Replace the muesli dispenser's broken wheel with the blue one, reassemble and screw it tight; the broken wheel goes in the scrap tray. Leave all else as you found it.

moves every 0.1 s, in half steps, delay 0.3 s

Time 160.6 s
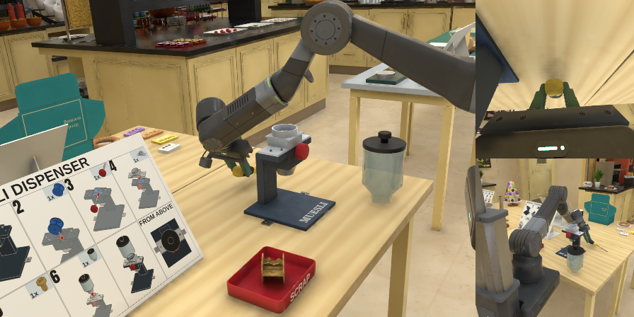C521 R498633557528586544416500555032e547529496

R502516499
hold
hold
hold
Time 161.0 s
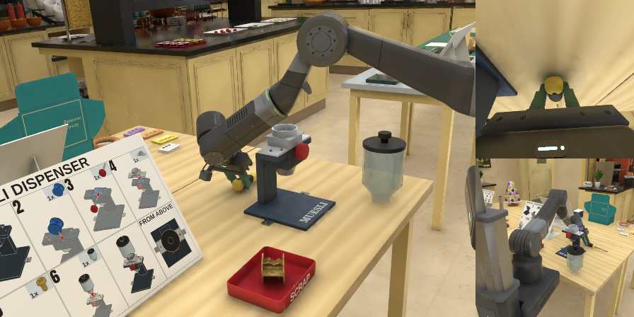C521 R498639556528586543416500554031e546533496

hold
R502498499
hold
hold
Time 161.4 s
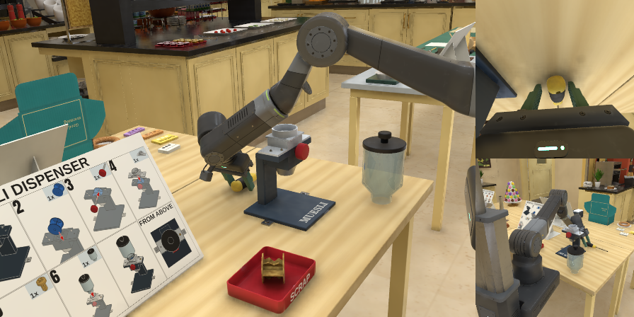C521 R498640557527586542416500555053e546533497

R502474499
R501450502498500501503
R501426512497500502500
R504414524492498503500
R520402533486494505500
R543398534482492505500
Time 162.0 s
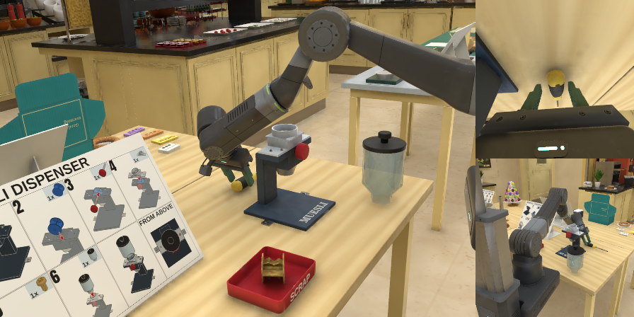C521 R498633557527587541416500555053e548526497

R568402519480490506500
R587410504482486505500
R602420486483486504500
R608432474483486504500
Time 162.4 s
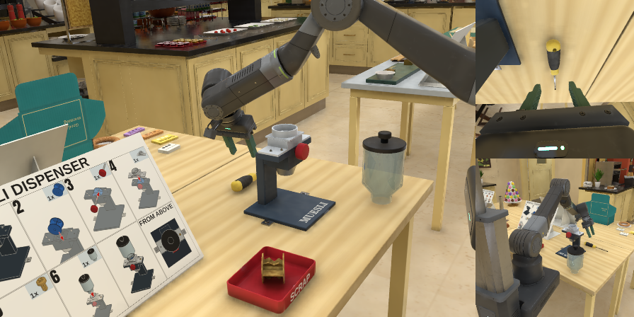C521 R504612564522592533414502550056e560507501

R612444465486484505500
R614454458486484505500
R616462450485486503500
R617466444487486502500
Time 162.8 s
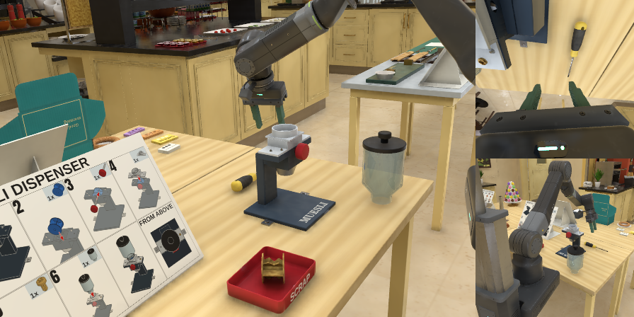C521 R526596560515596523408504540056e580484499

R616474440488484503500
R614482437488484503500
R612488433486486505500
R610494430486486505500
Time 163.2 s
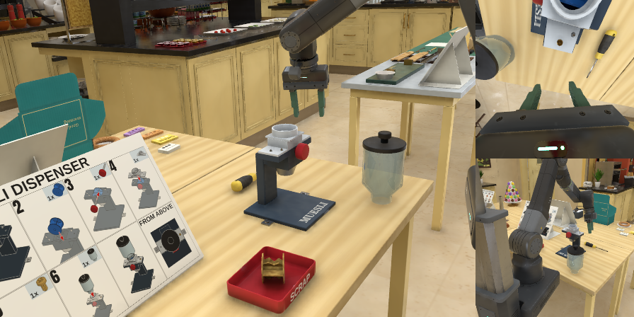C521 R552588549509598515404505528056e600469491

R600502434487486506500
R583508441487488506500
R557508456491492504500
R534506472494494502500
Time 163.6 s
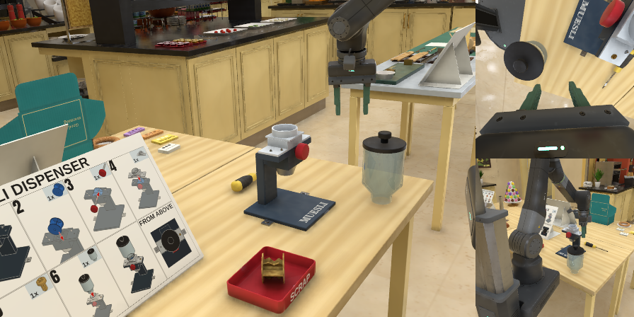C521 R576586535503600506401502517056e619461482

R515504487
R505502497
hold
hold
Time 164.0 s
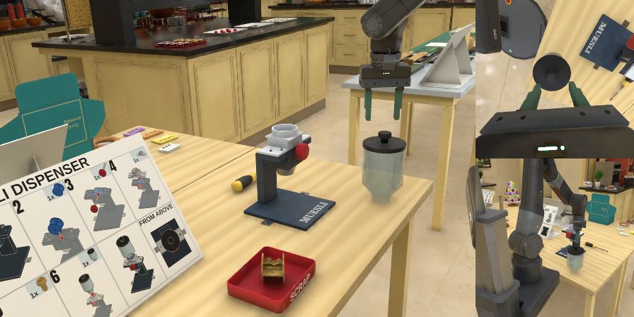C521 R587588527500600500401500510056e625459479

hold
hold
hold
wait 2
R501514497
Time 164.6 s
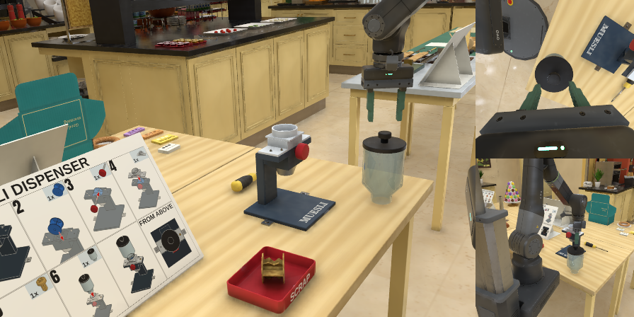C521 R587588527500600500401500511056e624459479

R501530494
R501544494
R502550496
R502542496501502502500
R501528497
R502512499
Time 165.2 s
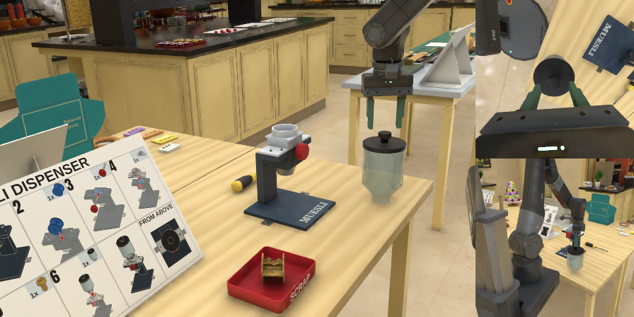C521 R587595526500600500401500511056e617461484

hold
hold
R502500499500500500460
R502500499500500500460
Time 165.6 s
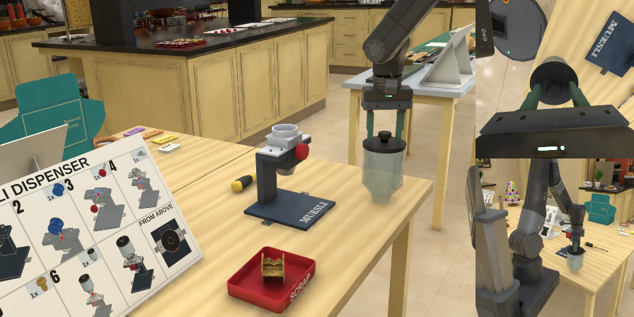C521 R587600526500600501401500511056e614462486

R499498498500500500460
R499498498500500500460
R500500500500500500467
hold
R502500499
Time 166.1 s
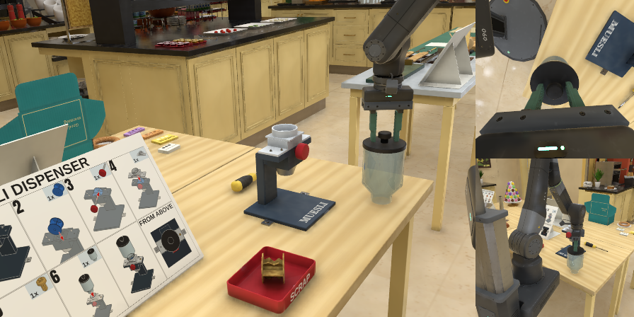C521 R587600526500600501401500511031e614462486

hold
hold
R492482498
R481460496
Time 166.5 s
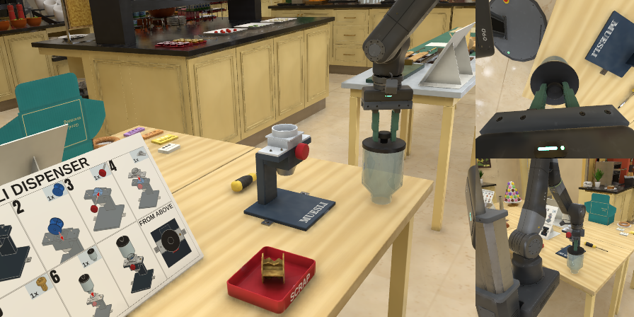C521 R587600526500600500401499511031e615462486

R466432492500502500500
R452408489500506500500
R443396488500508500500
R441394487498510501500
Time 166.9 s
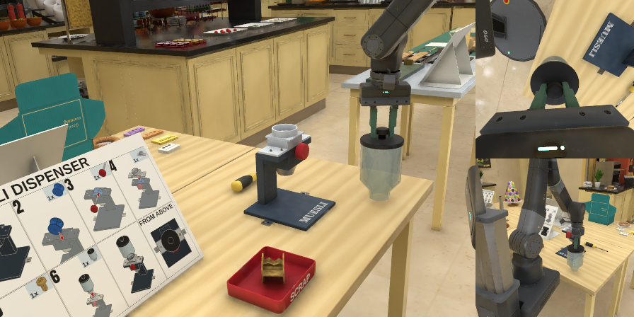C521 R584595525500600500401500512031e619460481

R442394489498512501500
R443392488500514500500
R442394489500518500500
R437398490501520502500
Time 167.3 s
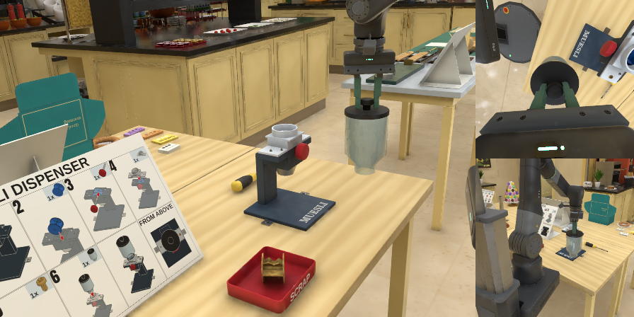C521 R572572523500600500402500518031e628458474

R427408492501524502500
R416420494498530501500
R403448500498532501500
R398478507500530500500
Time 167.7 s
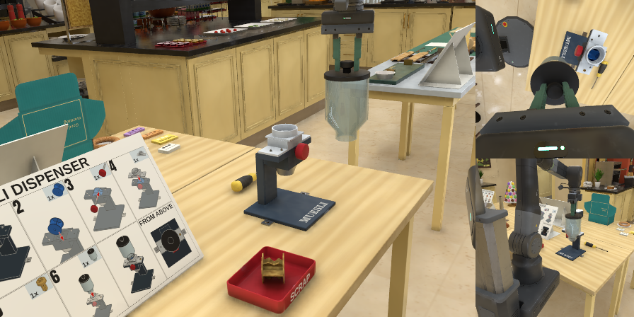C521 R558549520500600501405500532031e629457472

R404502508500524500500
R418516508501518502500
R444518507501512502500
R469514504
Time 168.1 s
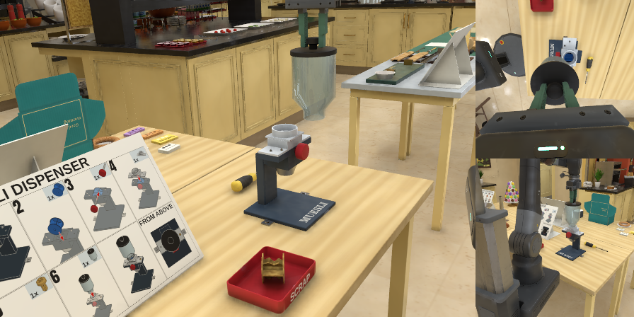C521 R537540521501600500415500553031e613461476

R487506502
hold
hold
hold
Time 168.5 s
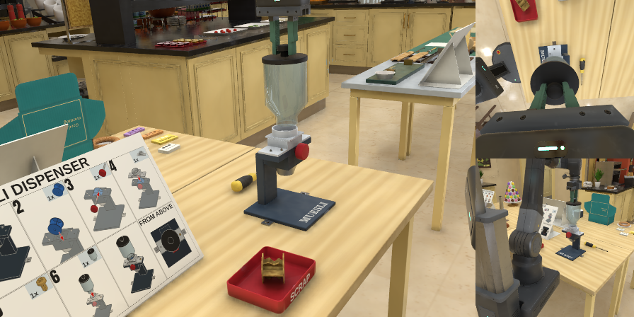C521 R526544522500600500419500559031e605464478

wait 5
R504498499
hold
hold
hold
R503498498500502500500
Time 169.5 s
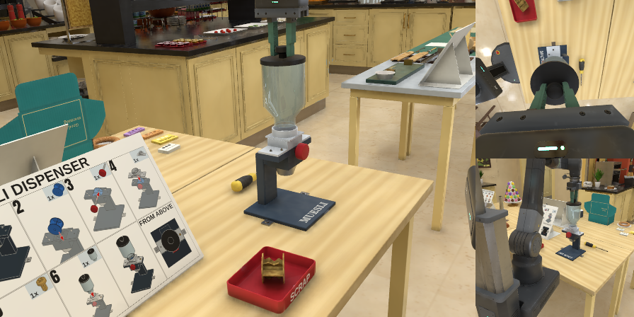C521 R526544522500600500419500559031e605464478

R503500498
R502502499
R502506499
R503508501
R503508501
R502506499
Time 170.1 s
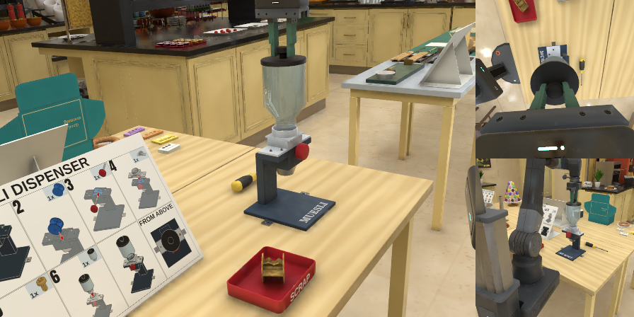C521 R526545522500600500420500559031e605464478

R502506499
R503508498
R503508498
R502506499
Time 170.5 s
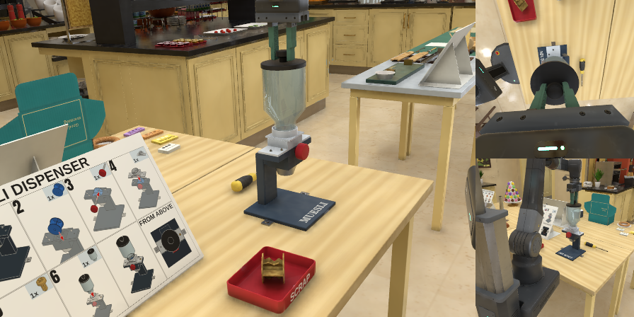C521 R526547522500600500420500559031e604465478

R503506501
R503508501500500500524
hold
R503498498
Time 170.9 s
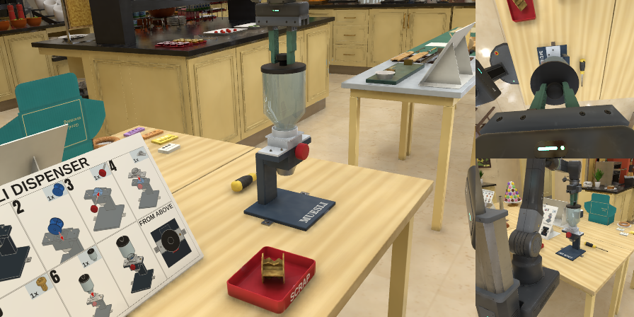C521 R526549522500600501420500559031e604465479

hold
hold
hold
hold
